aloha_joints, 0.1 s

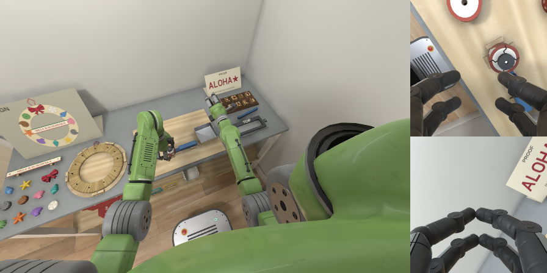R joints 7 -38 67 58 86 -6 68, 644 -250 249, 100 -4 -5, -7 -49 -87, 0, tips 18 -10 145, 18 4 144, -18 7 145, -18 -7 145. L joints -20 -17 75 43 138 125 -50, 477 43 130, 1 -4 -100, 89 -45 3, 43, tips 18 30 146, 18 -30 146, -18 -30 146, -18 30 146. Torso joints 789. Base. Camera 97 -23 821, 50 -17 -85, -33 -94 0
[-0.351, -0.298, 1.315, 0.756, 2.415, 2.177, -0.870, 0.34, 0.018, 0.030, 0.146, 0.018, -0.030, 0.146, -0.018, -0.030, 0.146, -0.018, 0.030, 0.146, 0.129, -0.659, 1.175, 1.011, 1.495, -0.097, 1.181, 0.00, 0.018, -0.010, 0.145, 0.018, 0.004, 0.144, -0.018, 0.007, 0.145, -0.018, -0.007, 0.145, 0.789, 0.000, 0.000, 0.000]

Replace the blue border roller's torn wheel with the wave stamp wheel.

[-0.351, -0.281, 1.341, 0.677, 2.433, 2.130, -1.280, 0.35, 0.018, 0.030, 0.147, 0.018, -0.030, 0.146, -0.018, -0.030, 0.146, -0.018, 0.030, 0.146, 0.096, -0.687, 1.264, 0.923, 1.250, -0.431, 1.181, 0.00, 0.018, -0.012, 0.146, 0.018, 0.009, 0.146, -0.018, 0.010, 0.146, -0.018, -0.010, 0.146, 0.788, 0.000, 0.000, 0.000]
